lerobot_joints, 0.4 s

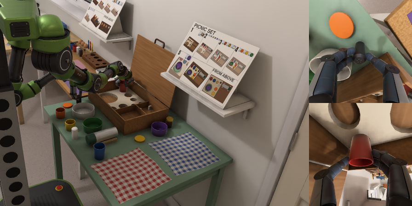R joints -40 45 43 -30 -39 -96, 681 297 88, 21 56 -80, -96 28 -6, 50, tips 0 -34 145, 12 33 147, -12 34 147. L joints 14 -26 136 -10 -70 -151, 358 288 58, 11 -13 -99, 77 64 0, 23, tips 0 20 145, 12 -20 146, -12 -21 146. Torso joints 568. Base. Camera -219 -1369 1027, 50 71 -49, 84 -53 9
{"right_j1.pos": -40.3, "right_j2.pos": 45.4, "right_j3.pos": 42.6, "right_j4.pos": -29.6, "right_j5.pos": -38.8, "right_j6.pos": -95.9, "right_grip.pos": 40, "right_thumb_x.pos": 0.0, "right_thumb_y.pos": -33.6, "right_thumb_z.pos": 144.9, "right_index_x.pos": 11.5, "right_index_y.pos": 33.1, "right_index_z.pos": 147.0, "right_middle_x.pos": -11.5, "right_middle_y.pos": 33.7, "right_middle_z.pos": 146.6, "left_j1.pos": 14.3, "left_j2.pos": -26.1, "left_j3.pos": 136.3, "left_j4.pos": -9.8, "left_j5.pos": -70.1, "left_j6.pos": -150.7, "left_grip.pos": 18, "left_thumb_x.pos": 0.0, "left_thumb_y.pos": 19.7, "left_thumb_z.pos": 145.5, "left_index_x.pos": 11.5, "left_index_y.pos": -19.9, "left_index_z.pos": 146.1, "left_middle_x.pos": -11.5, "left_middle_y.pos": -21.5, "left_middle_z.pos": 146.5, "t1.pos": 567.6, "forward.pos": 0.0, "left.pos": 0.0, "turn_left.pos": 0.0}

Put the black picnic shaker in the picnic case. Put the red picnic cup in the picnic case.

{"right_j1.pos": -40.3, "right_j2.pos": 45.9, "right_j3.pos": 39.9, "right_j4.pos": -31.1, "right_j5.pos": -36.9, "right_j6.pos": -94.0, "right_grip.pos": 28, "right_thumb_x.pos": 0.0, "right_thumb_y.pos": -23.4, "right_thumb_z.pos": 142.8, "right_index_x.pos": 11.5, "right_index_y.pos": 23.7, "right_index_z.pos": 145.6, "right_middle_x.pos": -11.5, "right_middle_y.pos": 24.7, "right_middle_z.pos": 145.2, "left_j1.pos": 14.3, "left_j2.pos": -26.1, "left_j3.pos": 136.3, "left_j4.pos": -9.8, "left_j5.pos": -70.1, "left_j6.pos": -150.7, "left_grip.pos": 7, "left_thumb_x.pos": 0.0, "left_thumb_y.pos": 8.6, "left_thumb_z.pos": 141.6, "left_index_x.pos": 11.5, "left_index_y.pos": -12.7, "left_index_z.pos": 143.9, "left_middle_x.pos": -11.5, "left_middle_y.pos": -11.5, "left_middle_z.pos": 143.5, "t1.pos": 567.6, "forward.pos": -0.1, "left.pos": 0.1, "turn_left.pos": 0.0}
